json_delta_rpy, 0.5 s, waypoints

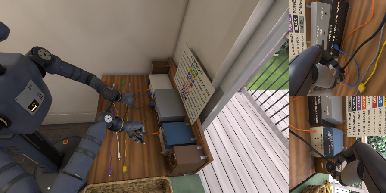R 615 -122 214, 46 -44 -77, 72 69 4, 2, tips 14 35 124, 16 57 126, 7 45 62, -10 43 56, -22 42 51. L 544 200 111, 7 61 -79, -98 19 6, 1, tips 15 -36 124, 16 -58 126, 7 -45 63, -10 -43 56, -22 -42 50. Base. Camera 569 -433 870, 9 67 -74, 100 -3 9

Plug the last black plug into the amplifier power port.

{"right": {"position": {"x": 15.5, "y": 27.1, "z": 25.5}, "rotation": {"roll": 0.2, "pitch": -0.5, "yaw": 14.9}, "grip": 0.00, "thumb": {"thumb_x": 2.3, "thumb_y": 12.8, "thumb_z": -4.1}, "index": {"index_x": 2.2, "index_y": -13.2, "index_z": -5.0}, "middle": {"middle_x": 0.0, "middle_y": -0.3, "middle_z": 0.6}, "ring": {"ring_x": -0.1, "ring_y": 0.0, "ring_z": -0.1}, "little": {"little_x": 0.5, "little_y": -0.2, "little_z": 0.2}}, "left": {"position": {"x": 37.3, "y": -36.5, "z": -1.0}, "rotation": {"roll": -0.1, "pitch": -1.5, "yaw": -20.8}, "grip": 0.00, "thumb": {"thumb_x": 2.0, "thumb_y": -16.0, "thumb_z": -6.1}, "index": {"index_x": 3.0, "index_y": 18.0, "index_z": -7.0}, "middle": {"middle_x": 0.0, "middle_y": -0.1, "middle_z": 0.0}, "ring": {"ring_x": -0.1, "ring_y": -0.3, "ring_z": -0.2}, "little": {"little_x": 0.4, "little_y": 0.0, "little_z": 0.0}}, "base": {"forward": 0.1, "left": 0.0, "turn_left": 0.0}}
